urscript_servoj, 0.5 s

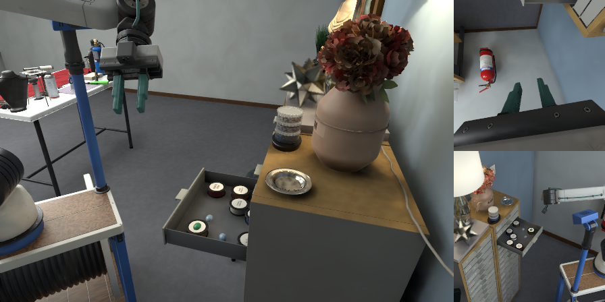R joints -70 -7 109 -49 86 -73, 533 290 324, 69 -32 -65, 48 88 7, 32. Camera 1087 184 519, -76 44 -47, 49 87 2
servoj([-1.2173, -0.1257, 1.8960, -0.8617, 1.5008, -1.2699])
rq_move(180)

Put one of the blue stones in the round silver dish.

servoj([-1.1057, -0.0172, 1.8887, -0.5343, 1.2329, -1.2304])
